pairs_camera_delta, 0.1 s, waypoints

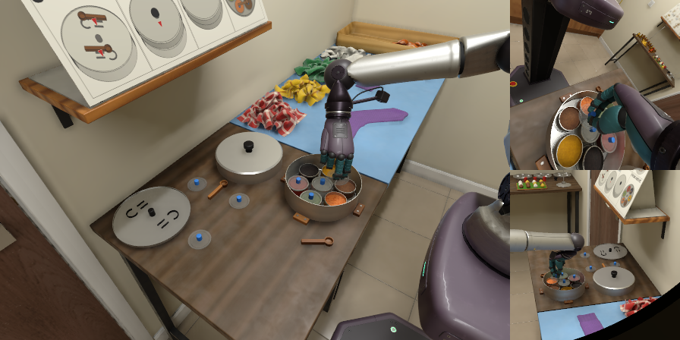R 214 5 772, 3 74 67, -9 67 -73, 3, tips 15 38 124, 23 57 125, 5 56 125, -10 42 56, -22 42 51. Base. Camera 1465, -3 -74 -67

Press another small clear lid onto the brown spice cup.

position x=+28 y=-4 z=+10 rotation rx=-0.1 ry=+0.6 rz=+0.0 grip=-3 thumb thumb_x=+2 thumb_y=+16 thumb_z=-6 index index_x=-1 index_y=-9 index_z=-3 middle middle_x=+0 middle_y=-7 middle_z=-3 ring ring_x=+0 ring_y=+0 ring_z=-1 little little_x=+1 little_y=-1 little_z=+1 | base forward=+0 left=+0 turn_left=+0.0
